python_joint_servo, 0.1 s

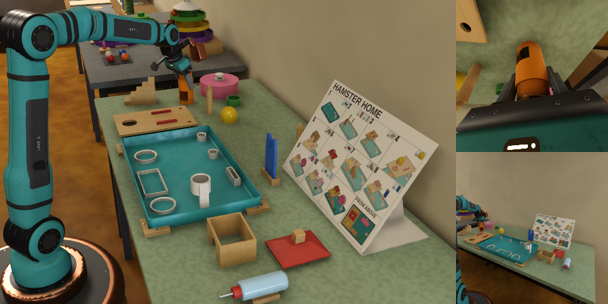R joints -17 7 100 -8 52 20, 773 187 76, 38 0 -93, -1 100 0, 57. Base. Camera -215 -1269 739, 56 68 -48, 77 -64 0
arm.servo_j([-0.288, 0.117, 1.753, -0.133, 0.901, 0.345])
arm.gripper.move(0.057)
base.move(0.000, 0.000, 0.000)

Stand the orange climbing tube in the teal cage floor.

arm.servo_j([-0.269, 0.068, 1.758, -0.105, 0.939, 0.274])
arm.gripper.move(0.045)
